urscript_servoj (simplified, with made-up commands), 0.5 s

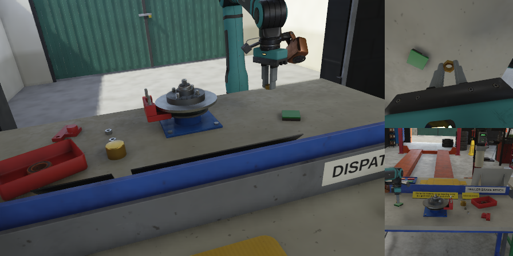R joints 22 -17 119 1 77 -115, 453 -155 86, 1 1 -100, -100 -6 -1, 23. Camera 1168 -785 371, -82 38 -42, 45 89 -8
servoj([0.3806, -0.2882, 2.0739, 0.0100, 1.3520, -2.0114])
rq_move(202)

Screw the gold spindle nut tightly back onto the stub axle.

servoj([0.6417, -0.2370, 1.9293, -0.0001, 1.4485, -2.3777])
rq_move(255)
